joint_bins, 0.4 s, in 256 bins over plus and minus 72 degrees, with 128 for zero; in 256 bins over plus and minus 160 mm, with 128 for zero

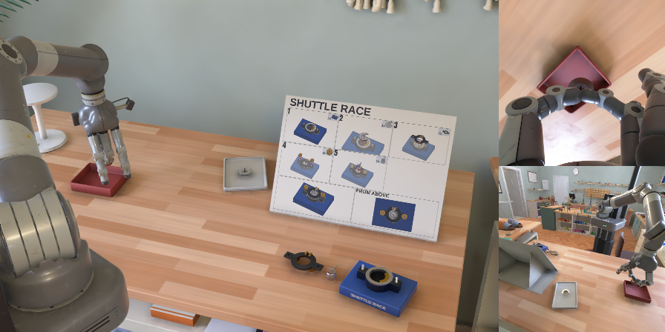R joints -71 63 -43 68 23 74 116, 522 567 87, 1 -1 -100, -35 -93 0, 0, tips 0 -12 158, 30 95 176, 0 7 160, -30 95 176. Torso joints 907. Base. Camera -292 -786 1013, 60 59 -54, 69 -73 -3

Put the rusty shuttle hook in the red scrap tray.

129 132 129 120 129 130 132 0 128 128 128 128 128 128 128 128 128 128 128 128 128 128 128 128
